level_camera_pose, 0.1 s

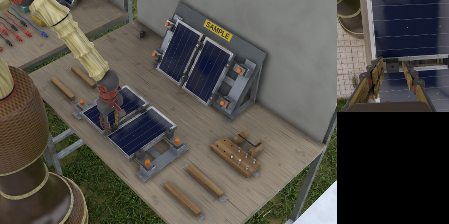R -234 1365 1219, -6 99 14, 74 -5 67, 43. Base. Camera 1475, 0 73 69, 100 0 0
R442841555494599514574495567043 B500500500

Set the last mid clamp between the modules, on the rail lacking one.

R442836561496599513581496559044
